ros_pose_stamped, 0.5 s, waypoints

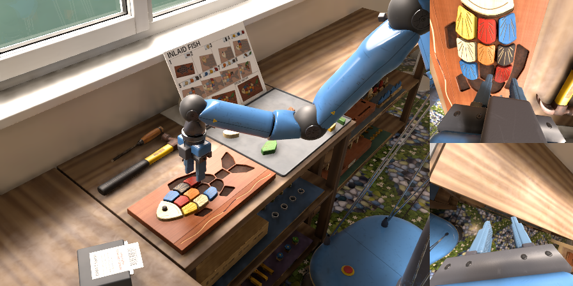R 442 -292 200, 47 -10 -88, 64 -65 42, 42. L 381 626 55, -1 0 -100, 99 15 -1, 39. Base. Camera -441 1143 876, 66 -47 -59, -58 -82 1
right_pose: {position: {x: 0.4424, y: -0.2919, z: 0.2001}, orientation: {x: 0.885, y: 0.393, z: 0.203, w: 0.146}}
right_gripper: {position: 0.0417}
left_pose: {position: {x: 0.3811, y: 0.6260, z: 0.0550}, orientation: {x: -0.651, y: -0.759, z: 0.002, w: 0.002}}
left_gripper: {position: 0.0392}
base: {forward: 0.0000, left: 0.0000, turn_left: 0.000}

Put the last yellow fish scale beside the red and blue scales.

right_pose: {position: {x: 0.4422, y: -0.2923, z: 0.2000}, orientation: {x: 0.885, y: 0.393, z: 0.203, w: 0.145}}
left_pose: {position: {x: 0.3747, y: 0.4254, z: 0.0735}, orientation: {x: -0.828, y: -0.560, z: -0.015, w: 0.001}}
left_gripper: {position: 0.0552}
base: {forward: 0.0000, left: -0.0001, turn_left: 0.000}
